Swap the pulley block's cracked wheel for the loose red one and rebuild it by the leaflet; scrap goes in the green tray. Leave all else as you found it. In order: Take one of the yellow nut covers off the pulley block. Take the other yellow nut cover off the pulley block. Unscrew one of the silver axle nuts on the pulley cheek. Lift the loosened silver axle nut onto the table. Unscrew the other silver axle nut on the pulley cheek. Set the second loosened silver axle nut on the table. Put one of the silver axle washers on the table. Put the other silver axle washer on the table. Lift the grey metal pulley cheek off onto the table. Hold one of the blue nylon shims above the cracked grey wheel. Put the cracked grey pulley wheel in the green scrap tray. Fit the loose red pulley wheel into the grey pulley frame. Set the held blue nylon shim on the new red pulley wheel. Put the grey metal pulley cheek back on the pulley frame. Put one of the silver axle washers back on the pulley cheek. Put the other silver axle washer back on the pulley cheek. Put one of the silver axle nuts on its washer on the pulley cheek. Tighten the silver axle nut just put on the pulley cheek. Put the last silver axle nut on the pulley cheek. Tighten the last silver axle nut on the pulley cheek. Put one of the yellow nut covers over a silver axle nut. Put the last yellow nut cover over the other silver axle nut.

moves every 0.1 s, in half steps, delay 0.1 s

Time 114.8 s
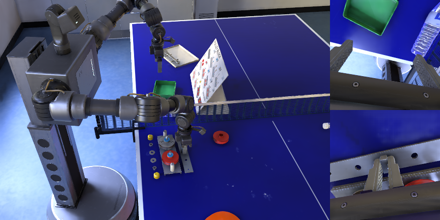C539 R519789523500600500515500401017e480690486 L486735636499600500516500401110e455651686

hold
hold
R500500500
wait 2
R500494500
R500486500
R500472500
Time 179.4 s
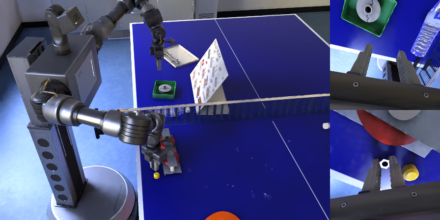C539 R483790498500600500576500435016e472683450 L487736635500600500514500401044e456651685

R504454502500472500500
R508436503500442500500
R521422511500418500500
R536418519500404500500e497422527
R556430530499398501500e505432547
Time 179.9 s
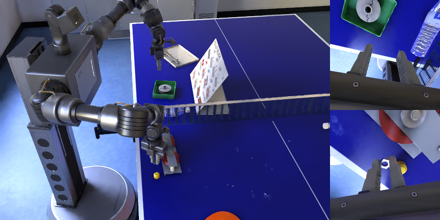C539 R486776499501600500596500473016e471669452 L487735635500600500514500401044e456651685

R570450536499400501500e510452559
R569480538501410501500e514478560
R559504530501424499500
R533516516501454499500
R512516505
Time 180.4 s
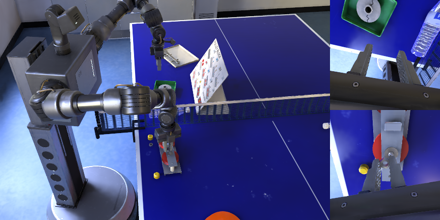C539 R502768507500600500588500548016e474663465 L487736636500600500514500401044e456651685

R500512500500496500500
hold
hold
hold
R499502501
